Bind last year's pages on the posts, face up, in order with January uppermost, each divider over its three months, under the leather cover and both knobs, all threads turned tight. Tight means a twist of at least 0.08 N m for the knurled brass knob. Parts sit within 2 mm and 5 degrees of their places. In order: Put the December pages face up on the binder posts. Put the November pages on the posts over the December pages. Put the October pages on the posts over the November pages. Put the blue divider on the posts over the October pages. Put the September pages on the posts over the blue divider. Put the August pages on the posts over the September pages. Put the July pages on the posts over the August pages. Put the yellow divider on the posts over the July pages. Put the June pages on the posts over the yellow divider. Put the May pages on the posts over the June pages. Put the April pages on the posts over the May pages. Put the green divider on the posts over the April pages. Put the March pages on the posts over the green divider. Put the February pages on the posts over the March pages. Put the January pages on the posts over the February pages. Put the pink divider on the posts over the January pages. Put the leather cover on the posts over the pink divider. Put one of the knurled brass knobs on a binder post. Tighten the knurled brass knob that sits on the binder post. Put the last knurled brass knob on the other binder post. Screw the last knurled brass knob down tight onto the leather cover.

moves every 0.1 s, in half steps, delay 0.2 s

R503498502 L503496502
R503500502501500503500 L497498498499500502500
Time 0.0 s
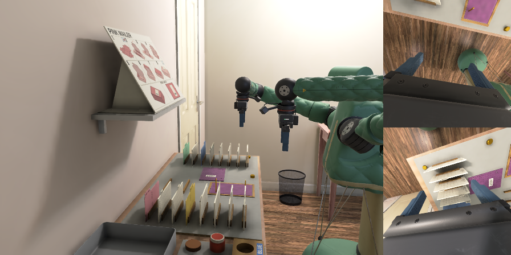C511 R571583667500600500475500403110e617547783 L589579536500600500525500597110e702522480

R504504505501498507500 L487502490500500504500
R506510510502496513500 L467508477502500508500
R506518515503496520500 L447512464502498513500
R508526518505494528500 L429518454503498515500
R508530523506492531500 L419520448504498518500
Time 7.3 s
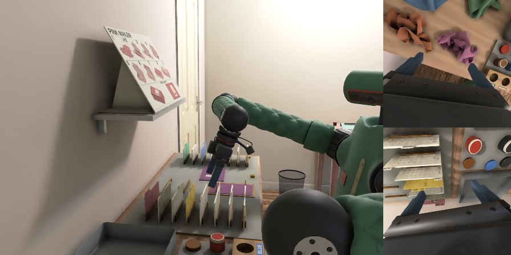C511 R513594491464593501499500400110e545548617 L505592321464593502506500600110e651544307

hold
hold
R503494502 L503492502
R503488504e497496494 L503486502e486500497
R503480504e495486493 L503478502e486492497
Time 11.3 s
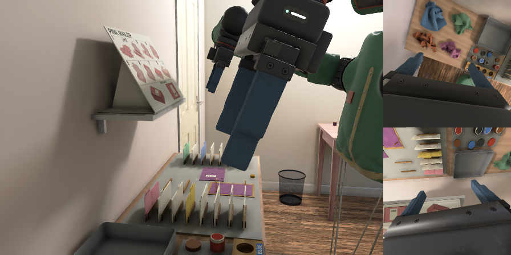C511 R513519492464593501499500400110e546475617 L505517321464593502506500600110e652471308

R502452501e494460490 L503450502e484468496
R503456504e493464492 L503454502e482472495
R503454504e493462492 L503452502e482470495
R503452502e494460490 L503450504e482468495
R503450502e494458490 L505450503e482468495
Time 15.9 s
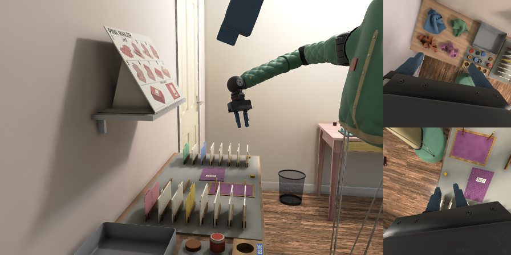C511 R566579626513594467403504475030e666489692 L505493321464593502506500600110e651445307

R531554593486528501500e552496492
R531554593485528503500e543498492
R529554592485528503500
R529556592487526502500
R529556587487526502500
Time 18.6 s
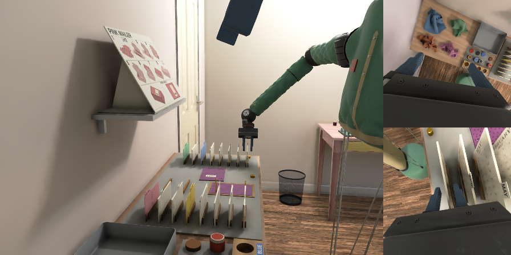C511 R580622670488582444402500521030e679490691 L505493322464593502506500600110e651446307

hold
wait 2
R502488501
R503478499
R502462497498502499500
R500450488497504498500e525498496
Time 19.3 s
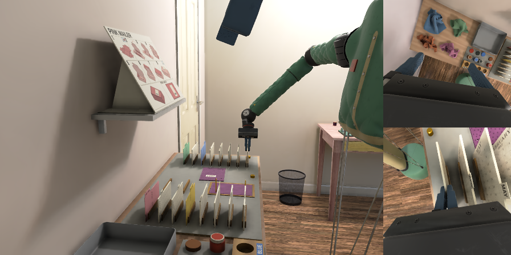C511 R580621670488582444402500521004e679490691 L505493322464593502506500600110e651446307

R494450474490508494500e516502495
R491460458484514491500
R485472444480520487500
R483480436475526484500
R480482432473526483500
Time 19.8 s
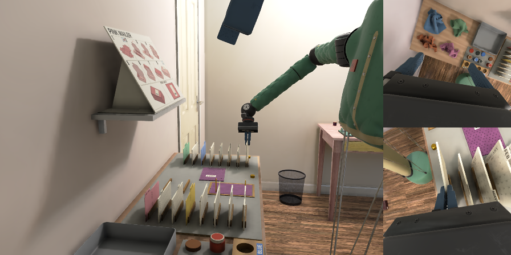C511 R579611665488579440404505526004e684489690 L505493321464593502506500600110e651446307

R484482434475526484500
R482482433475526484500
R483482436475526484500
R484482434475526484500
R483486436475526484500
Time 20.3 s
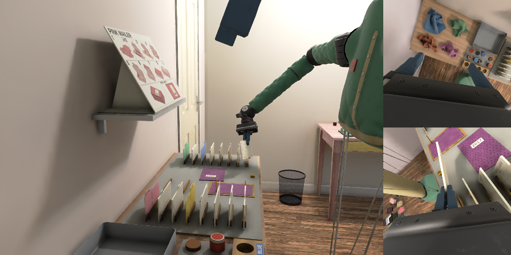C511 R574607648483566427414527544004e680490691 L505493322464593502506500600110e651446307

R481492435475526484500
R480498434475526484500
R480502437475526484500
R481504435475526484500
R483506436475526484500
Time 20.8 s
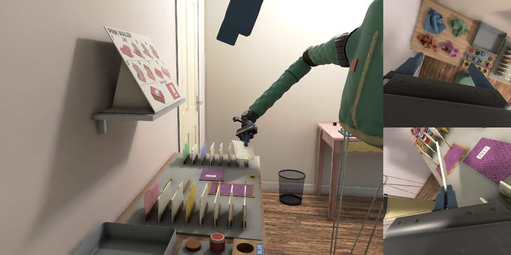C511 R568605631474552418432550553004e675492692 L505493321464593502506500600110e651446307

R483506440475526484500
R481504439475526484500
R480504437475526484500
R481504439475526484500
R480506437475526484500
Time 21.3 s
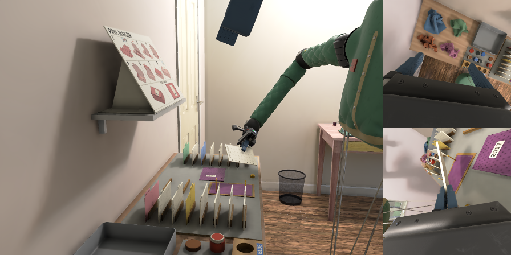C511 R562607614461537416454572553004e665495692 L505493321464593502506500600110e651446307

R480506441475526484500
R481506439475526484500
R480506441475526484500
R478506440475528484500e452536492
R480506441476528482500
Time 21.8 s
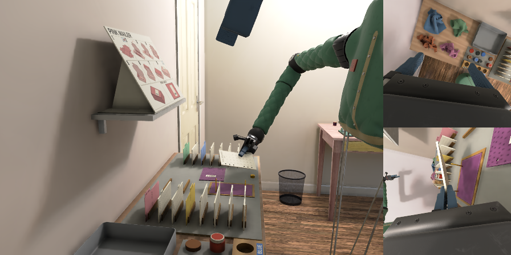C511 R556609598446525420477587543004e655502692 L505493321464593502506500600110e651446307

R481508444476526482500
R485514448476522485500
R488518457481520489500
R490522472486514492500
R495524488493508496500
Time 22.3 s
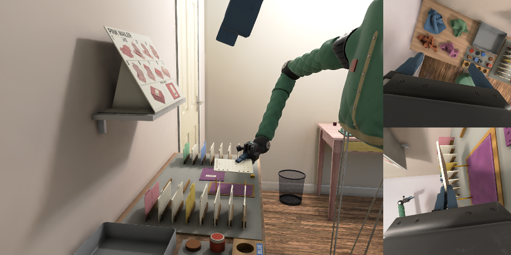C511 R551611583432518429499597525004e645512689 L505493321464593502506500600110e651446307

R499516497
R503508499
hold
hold
hold
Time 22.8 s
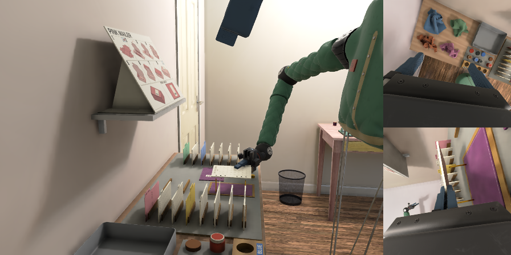C511 R549616579427516433504598519004e641518687 L505493321464593502506500600110e651446307

hold
hold
R503498504
hold
R503498504
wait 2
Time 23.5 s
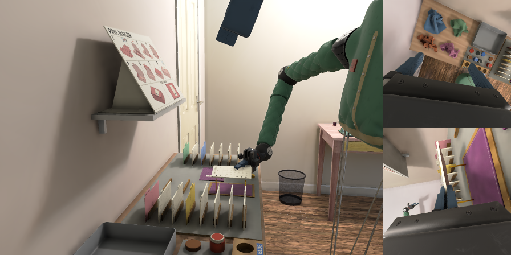C511 R549617579428516433504598519004e641518687 L505493321464593502506500600110e651446307

R502500501
R502504501
R500508500
R499512502499498502500e481508494
R501514503e479510493
R501516503
R503520502
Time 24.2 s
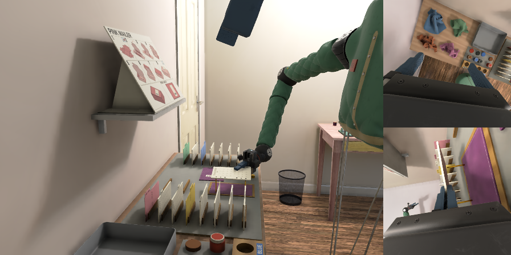C511 R549618579428515432504598518004e639519687 L505493321464593502506500600110e651446307

R503520502
R502516501
R502510501
R502504501
hold
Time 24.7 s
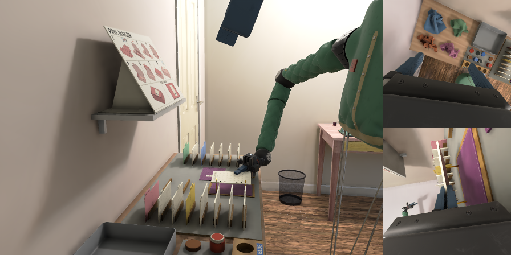C511 R549624579428515432503598518004e636522686 L505493321464593502506500600110e651446307

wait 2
R503498502500500500540
R503498502500500500540
R501498503500500500540
R501498503499500502540
R502498501499500502540
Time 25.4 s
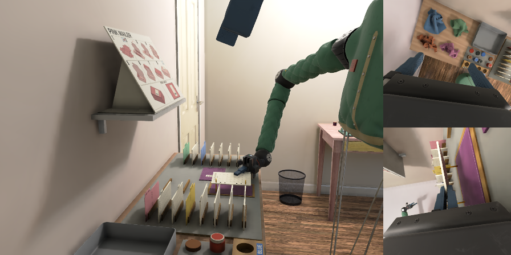C511 R549624579428515432503598519014e636522685 L505493321464593502506500600110e651446307

R502500501498500499530
hold
R503498502500500500500
hold
hold
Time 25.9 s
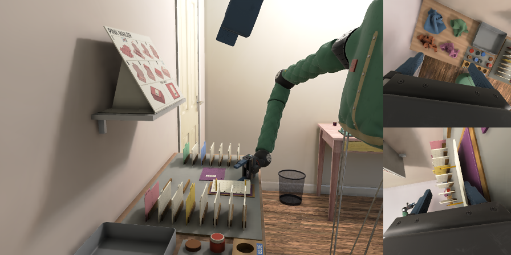C511 R548625579428515432504598518078e636523685 L505493321464593502506500600110e651446307

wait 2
R503498504
R504498509
R510498524
R517498539
R523496549
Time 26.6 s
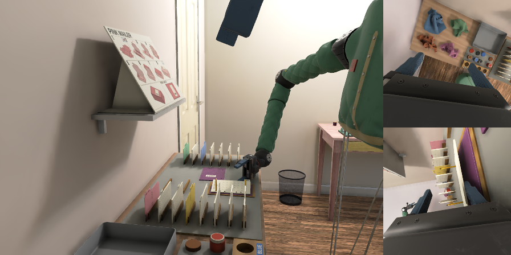C511 R549624579428515432503598518078e637522686 L505493321464593502506500600110e651446307

R525496555e520476509
R520492550e520476509
R515490536e515482506
R511492522e511490504
Re500498500
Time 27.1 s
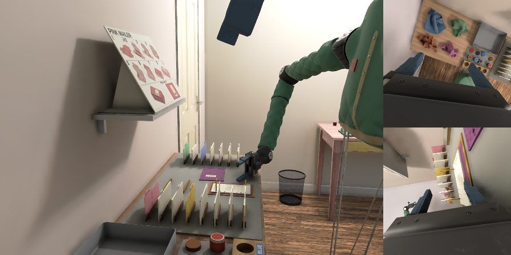C511 R554624591428515432503598518078e643516688 L505493321464593502506500600110e651446307

hold
hold
hold
hold
Re512510500
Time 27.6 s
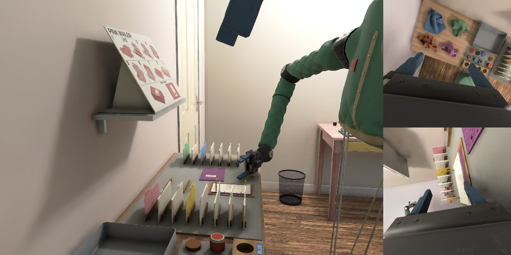C511 R555623594428515432503598518078e645515689 L505493321464593502506500600110e651446307

Re521514500
Re523516499
Re522516498
Re522516498
Re520518497
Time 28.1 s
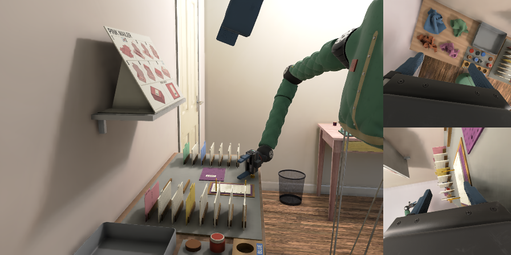C511 R555623594428515432503598518078e649517689 L505493321464593502506500600110e651446307

Re515516497
Re517514498
Re520516497
Re520516497
Re518516496
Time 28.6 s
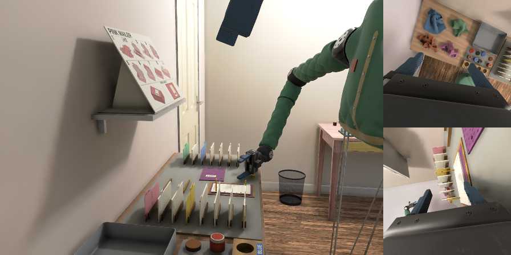C511 R555623594428515432503598518078e654520688 L505493321464593502506500600110e651446307

Re518516496
Re521518496
Re521518496
Re519518495
Re519518495
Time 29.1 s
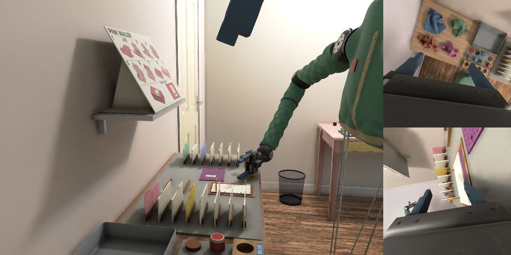C511 R555623594428515432503598518078e660523688 L505493321464593502506500600110e651446307

Re522518494
Re522520494
Re522520494
Re523522492
Re523520492
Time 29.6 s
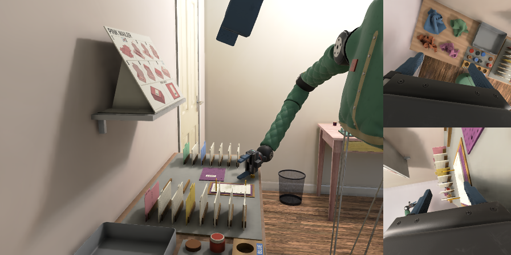C511 R555623594428515432503598518078e666527686 L505493321464593502506500600110e651446307

Re524522490
Re524522490
Re526524489
R502498501e525526489
Re527526488
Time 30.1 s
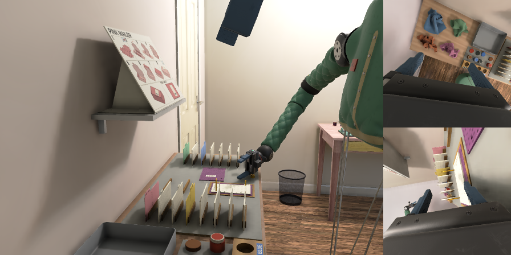C511 R555623594428515432503598518078e673531684 L505493321464593502506500600110e651446307

Re527524488
Re527528485
Re527528485
Re527526485
Re528528483
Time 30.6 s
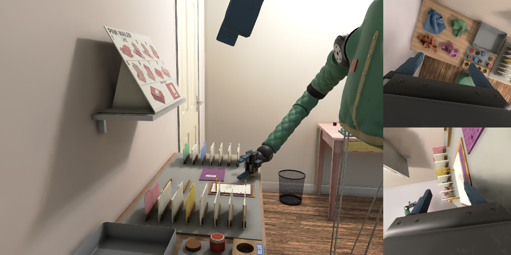C511 R555623594428515432503598518078e680537681 L505493321464593502506500600110e651446307

Re526528482
Re526528482
Re524528481
Re527528481
Re525528480
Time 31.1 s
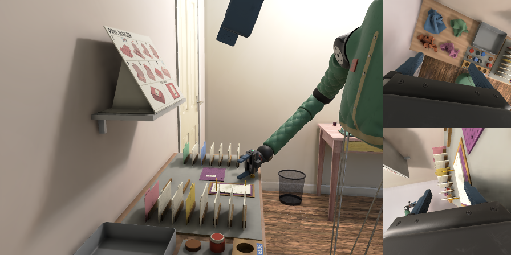C511 R555623594428515432503598518078e688543677 L505493321464593502506500600110e650446307

Re523528479
Re523528479
Re523528479
Re521528479
hold
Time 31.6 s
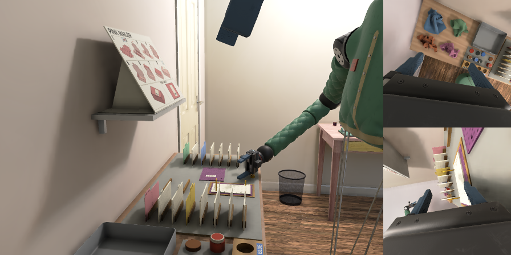C511 R555623594428515432503598518078e695550672 L505493321464593502506500600110e650446307

hold
hold
hold
R500488504503498504500
R498476508506494506460
R492462518511488509460
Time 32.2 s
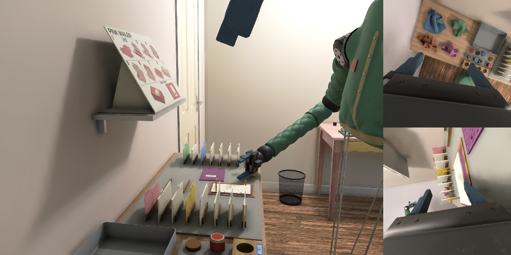C511 R555623594428515432503598518078e698554669 L505493321464593502506500600110e650447307

R486452533518482512460
R478452547522476514473
R471458557524474515500
R468460562525474516500
R468460562524476518500
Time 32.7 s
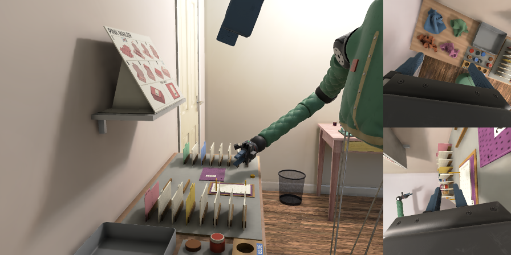C511 R551613601437519425490594532030e691542677 L505493321464593502506500600110e650447307

R471458561523476517500
R471460561524476515500
R470462563525474516500
R469470560525474516500
R468480562524476518500
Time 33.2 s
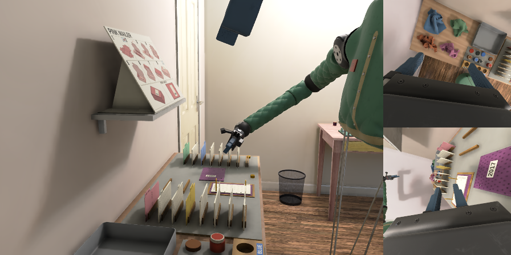C511 R542603617451528417468582547030e678527685 L505493321464593502506500600110e651446307

R468490562523476517500
R470500563525476516500
R470504563525476516500
R469506565525474516500
R468506562524474515500
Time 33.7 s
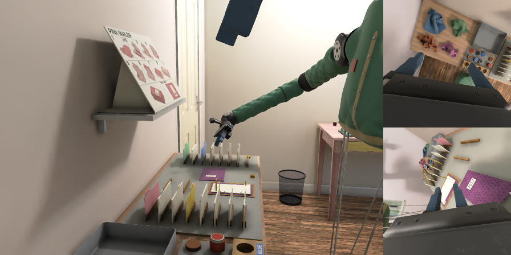C511 R534600634465541416446564554030e669526687 L505493321464593502506500600110e651446307

R468506562525476516500
R468506562524476518500
R470508563524476518500
R467508564525476516500
R467506564525476516500
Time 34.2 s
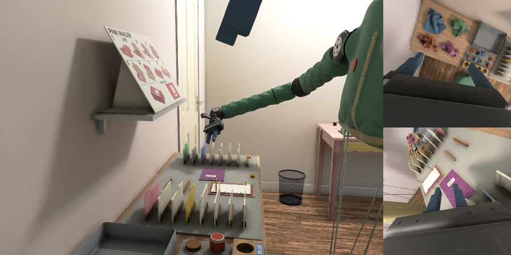C511 R525603651477555420425543551030e659533684 L505493321464593502506500600110e651446307

R467506564525474516500
R466506566525474516500
R466506566525476516500
R466506566525476516500
R467508564525476516500
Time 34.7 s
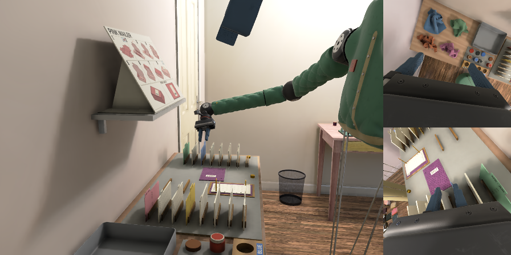C511 R516605668485569429410521539030e646538682 L505493321464593502506500600110e651446307

R468512562523476517500
R473520553520480513500
R480536539515486510500
R490550522510492506500
R500558509
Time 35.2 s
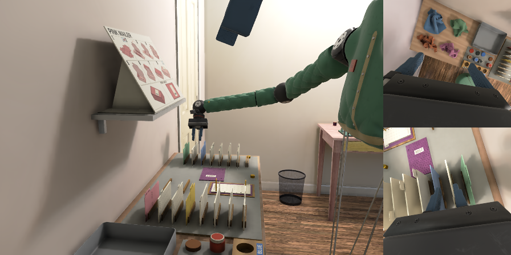C511 R508609683489580441403503523030e634541678 L505493321464593502506500600110e651446307

R501550503
R503536499
R503518499
hold
hold
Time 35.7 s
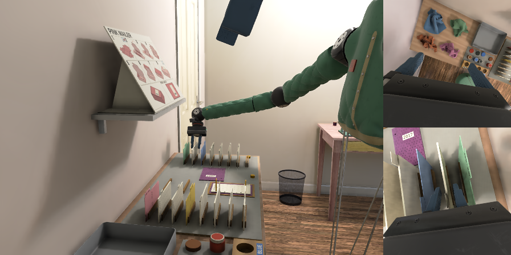C511 R507621685489582443402501521030e629546675 L505493321464593502506500600110e651446307

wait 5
R503498499
hold
hold
hold
R503498499500500500470
hold
hold
hold
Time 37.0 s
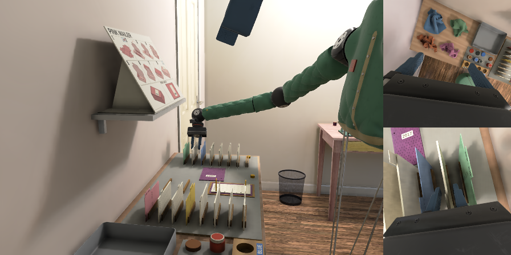C511 R507622685489582444402501521030e629546675 L505493321464593502506500600110e651446307

hold
hold
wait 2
R503488499
R503476499
R502456497
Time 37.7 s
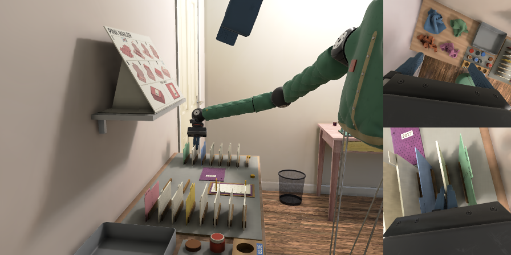C511 R507622685489582444402501521004e629546675 L505493321464593502506500600110e651446307

R502438492
R499420481
R495410468
R495412456496502500500
R495420447492506498500
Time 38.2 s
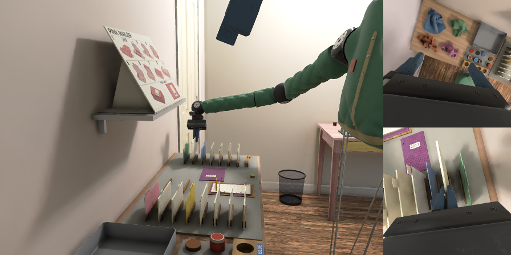C511 R506608682489582444402501521004e632541678 L505493322464593502506500600110e651446307

R499440440486512492500
R503458437482518488500
R506472435476524485500
R507478438475526484500
R507478438473526483500
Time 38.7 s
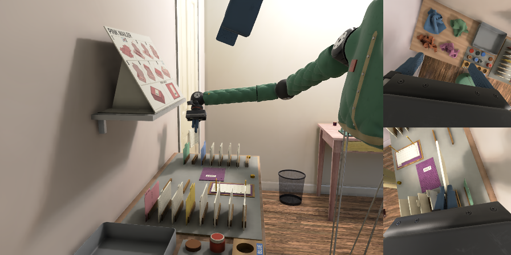C511 R505593667488577437405509530004e636536681 L505493321464593502506500600110e651446307

R507480438475524484500
R507480438475524484500
R506480439475526484500
R512484438475526484500
R519492437474526485500
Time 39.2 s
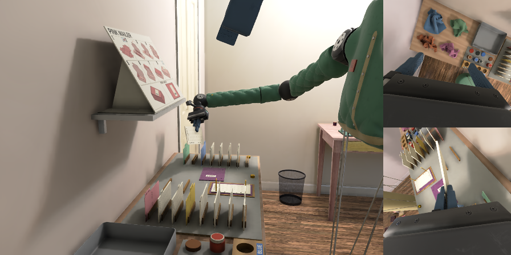C511 R506588651482563424417532546004e641538681 L505493321464593502506500600110e651446307

R530506434474526485500
R540514433475526484500
R548522430475524484500
R548524433475524484500
R547526432473526483500
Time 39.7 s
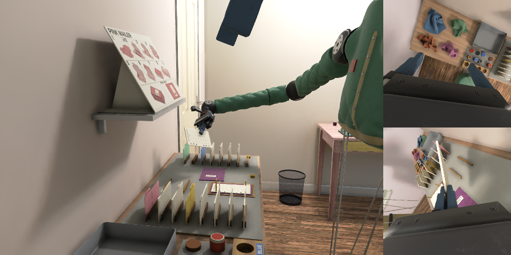C511 R512589633471548417436554554004e651538682 L505493321464593502506500600110e651446307

R547524432475526484500
R548524433475524484500
R548524435475524484500
R548526435475526484500
R548526433475526484500
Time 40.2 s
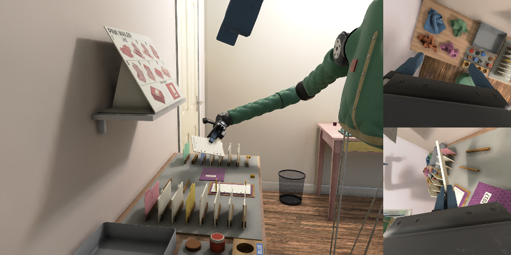C511 R524596615458534416457574551004e664538683 L505493321464593502506500600110e651446307

R550526434475524484500
R548526435474524485500
R548528433475526484500
R547526437475526484500
R549526436475526484500
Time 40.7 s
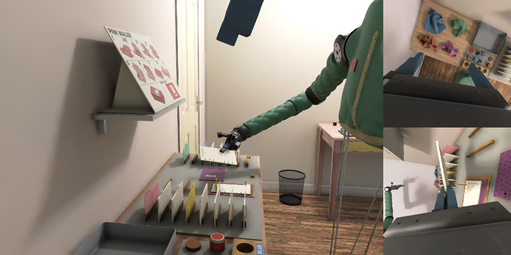C511 R535603597443522421480590540004e677544679 L505493321464593502506500600110e651446307

R548528438475524484500
R543530444478522486500
R535534453481518489500
R524534470488512493500
R515530485493506496500
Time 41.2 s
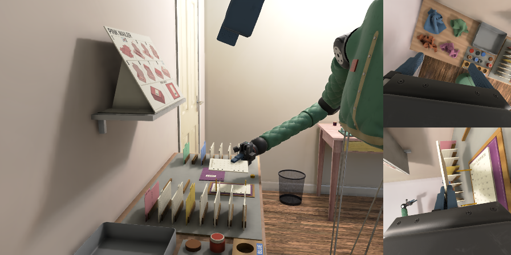C511 R546611581430516431500598522004e692557669 L505493321464593502506500600110e651446307

R505518498
R502508501
R501502503500500500500
hold
hold
